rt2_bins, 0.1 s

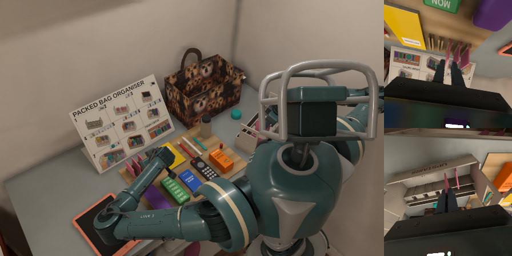R 391 -332 131, 30 10 -95, -32 95 0, 3. L 524 203 108, 63 6 -77, -9 100 0, 16. Base. Camera -213 490 1102, 58 -40 -72, -56 -83 1

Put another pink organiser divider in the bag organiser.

0 128 128 126 128 128 128 255 130 128 125 128 127 128 217 128 128 128
